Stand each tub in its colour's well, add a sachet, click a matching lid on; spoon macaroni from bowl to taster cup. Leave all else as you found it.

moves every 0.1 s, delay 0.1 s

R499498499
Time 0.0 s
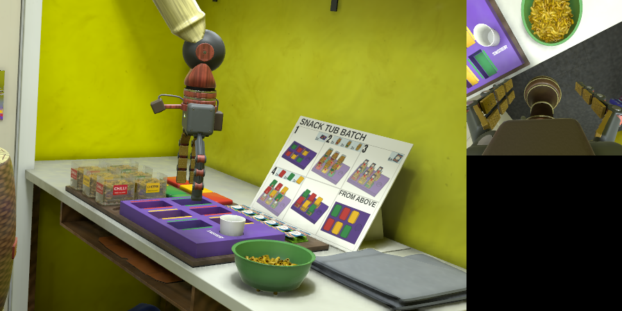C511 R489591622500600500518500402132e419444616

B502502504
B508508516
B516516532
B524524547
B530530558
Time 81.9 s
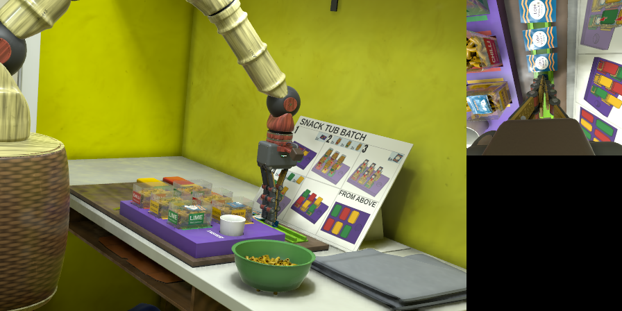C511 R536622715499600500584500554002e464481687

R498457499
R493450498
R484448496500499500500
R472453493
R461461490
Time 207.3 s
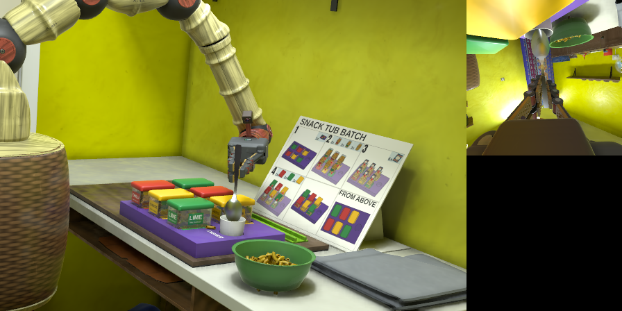C511 R511588671484514402598493483010e465496705

hold
hold
hold
hold
hold
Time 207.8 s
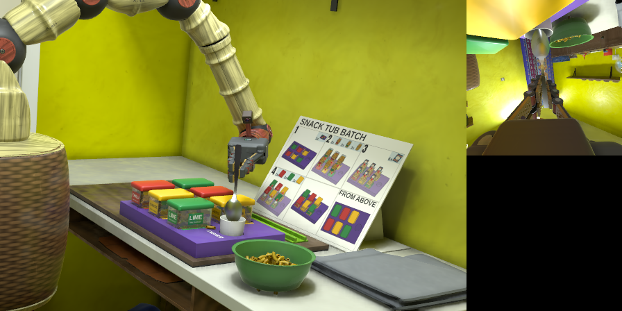C511 R511588671484514402598493483010e465496705

hold
hold
hold
hold
hold
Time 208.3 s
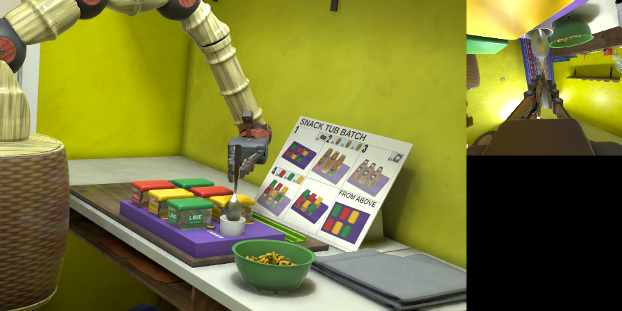C511 R511588671484514402598493483010e465496705

hold
hold
hold
hold
hold
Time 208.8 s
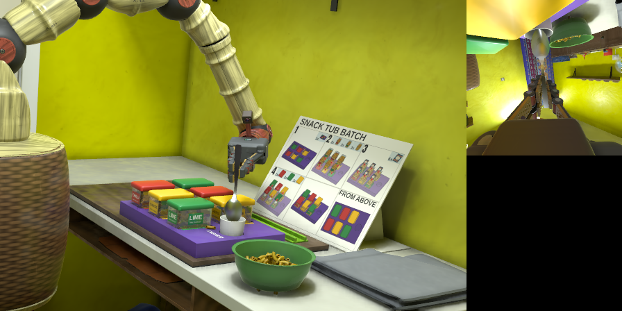C511 R511588671484514402598493483010e465496705

hold
hold
hold
hold
hold
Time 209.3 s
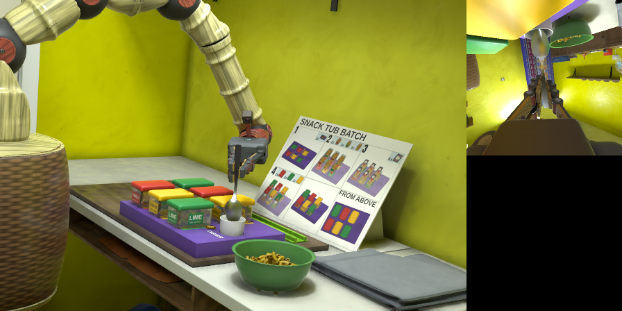C511 R511588671484514402598493483010e465496705

hold
hold
hold
hold
hold
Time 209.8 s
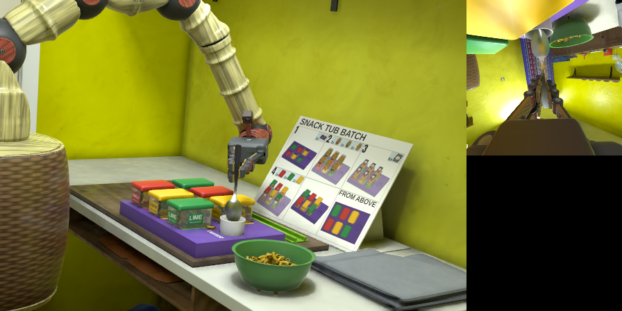C511 R511588671484514402598493483010e465496705

hold
hold
hold
hold
hold
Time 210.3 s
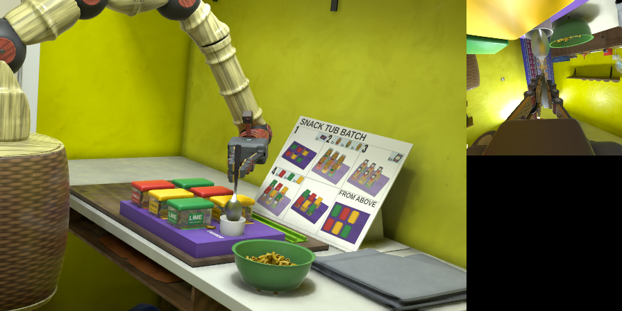C511 R511588671484514402598493483010e465496705

hold
hold
hold
hold
hold
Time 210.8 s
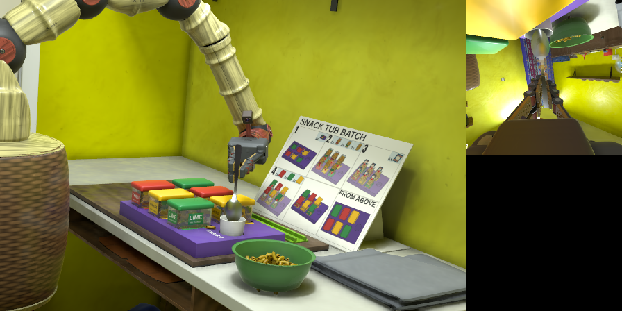C511 R511588671484514402598493483010e465496705

hold
hold
hold
hold
hold
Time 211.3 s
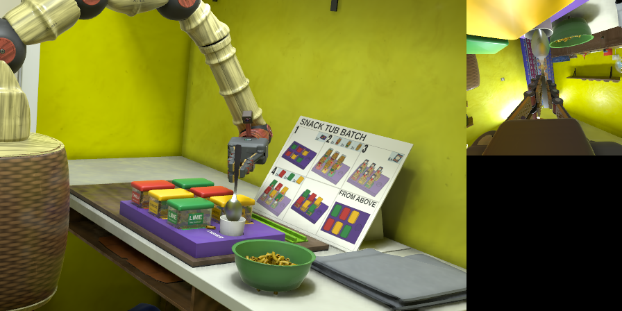C511 R511588671484514402598493483010e465496705

hold
hold
hold
hold
hold
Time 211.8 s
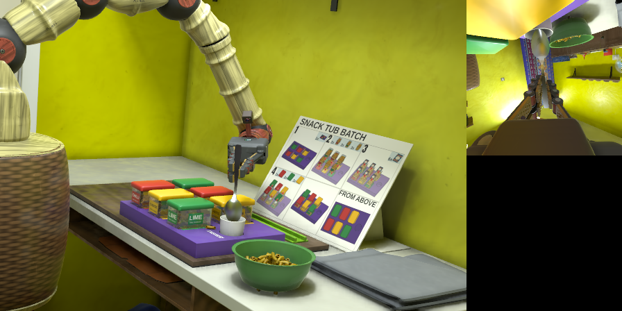C511 R511588671484514402598493483010e465496705

hold
hold
hold
hold
hold
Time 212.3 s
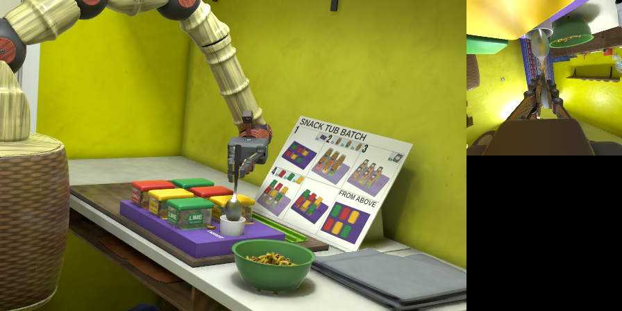C511 R511588671484514402598493483010e465496705

hold
hold
hold
hold
hold
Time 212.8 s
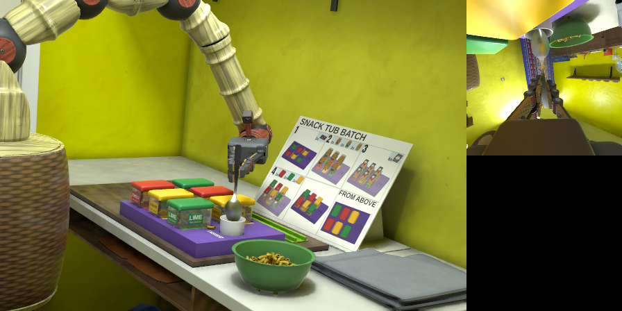C511 R511588671484514402598493483010e465496705

hold
hold
hold
hold
hold
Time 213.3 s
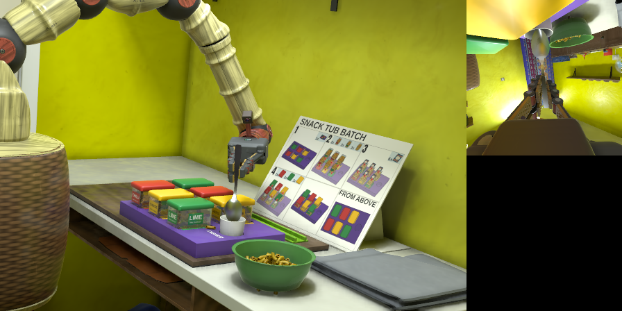C511 R511588671484514402598493483010e465496705

hold
hold
hold
hold
hold
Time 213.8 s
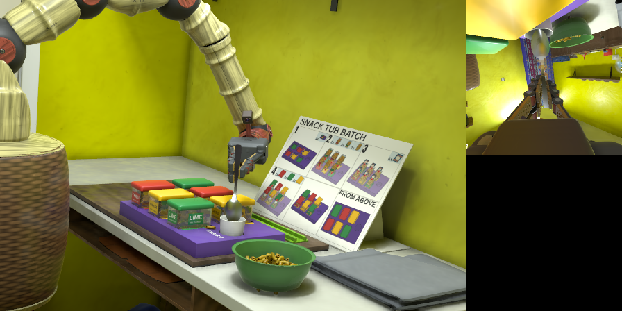C511 R511588671484514402598493483010e465496705

hold
hold
hold
hold
hold
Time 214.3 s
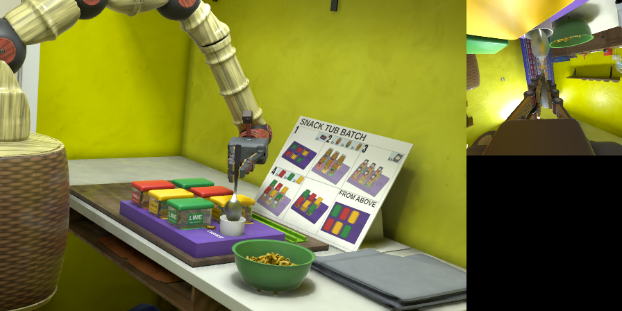C511 R511588671484514402598493483010e465496705

hold
hold
hold
hold
hold
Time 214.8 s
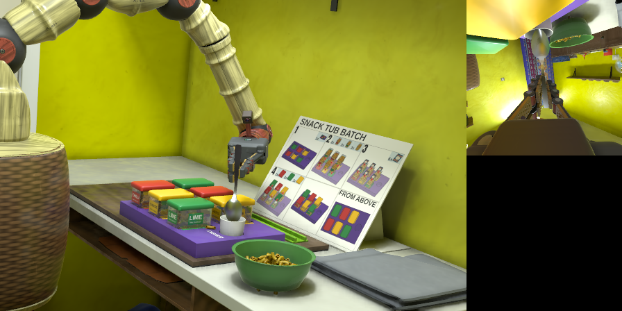C511 R511588671484514402598493483010e465496705

hold
hold
hold
hold
hold
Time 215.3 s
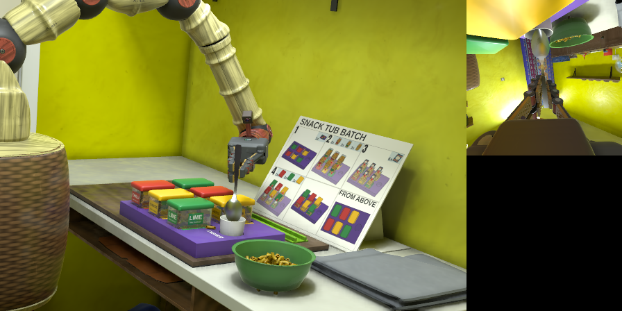C511 R511588671484514402598493483010e465496705

hold
hold
hold
hold
hold
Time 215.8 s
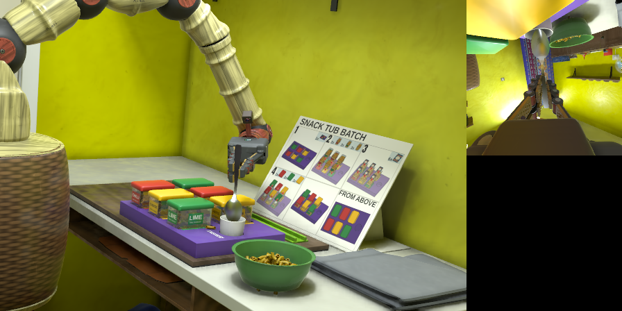C511 R511588671484514402598493483010e465496705

hold
hold
hold
hold
hold
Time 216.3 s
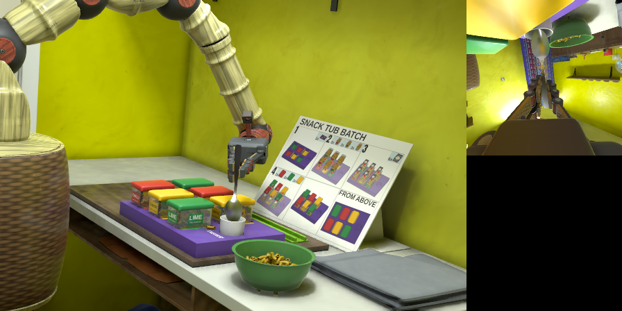C511 R511588671484514402598493483010e465496705

hold
hold
hold
hold
hold
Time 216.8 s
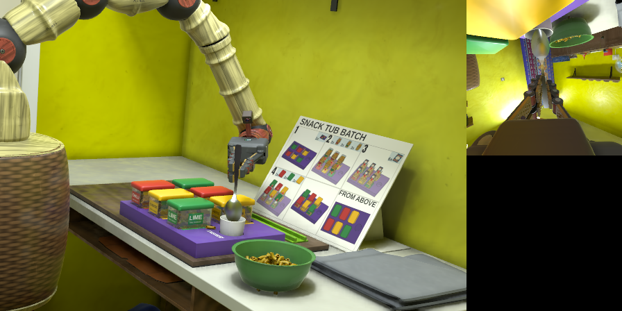C511 R511588671484514402598493483010e465496705

hold
hold
hold
hold
hold
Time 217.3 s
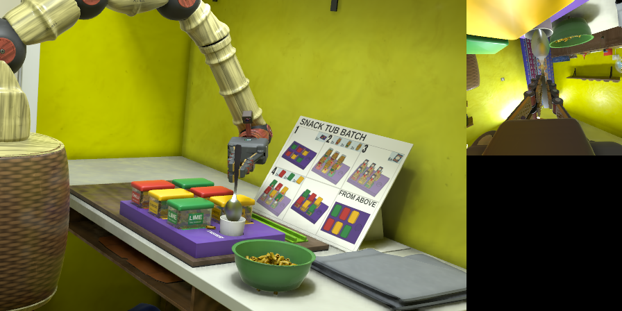C511 R511588671484514402598493483010e465496705

hold
hold
hold
hold
R499487499
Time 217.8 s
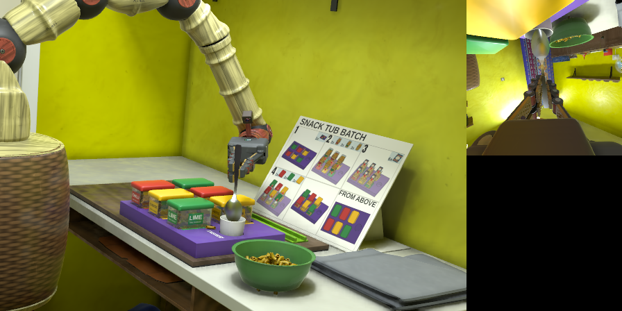C511 R511588671484514402598493483010e465496705

R500476497
R501472489503500500500
R502479477505500499500
R506489461507500499500
R509497449510500498500
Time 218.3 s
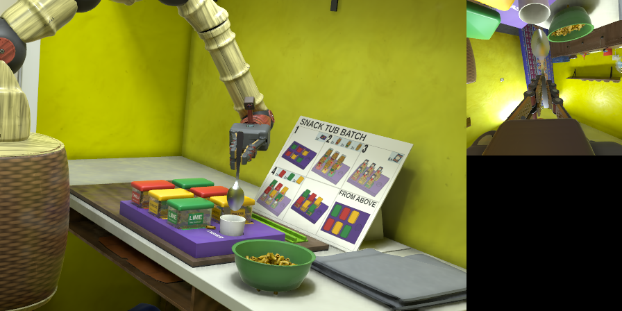C511 R512580667484518403598493483010e463487701

R509502442512501498500
R509502442513500498500
R509503442512500498500
R509503443512499498500
R509504443512499498500
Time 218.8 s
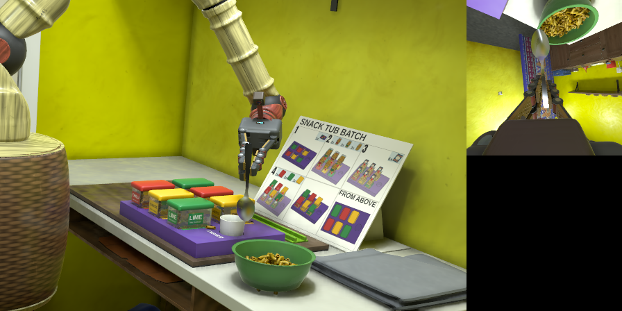C511 R517581639484536408598494481010e464474681

R508504444513500498500
R509505444513500497500
R509507447512499497500
R507514459508499498500
R504521473504499499500
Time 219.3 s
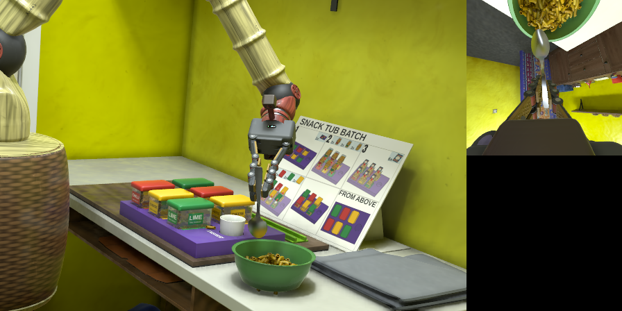C511 R522584610486556418598495479010e462466660

R502528489
R501530499
R499526503501500499500
R498521502504500499500
R499517501507500498500
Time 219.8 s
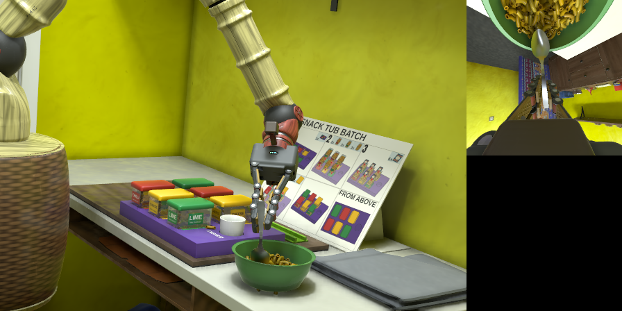C511 R523598603486559420598495479010e468474656

R498515502510500498500
R499513503511500498500
R499510504512499498500
R499509504513500498500
R500508503513500497500
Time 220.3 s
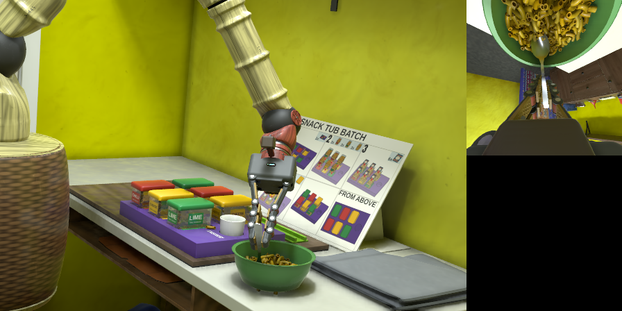C511 R523606604488571431598495479010e467473653

R500508504513500497500
R499507504512500498500
R499505505511500498500
R499504505510500498500
R499504505510500498500
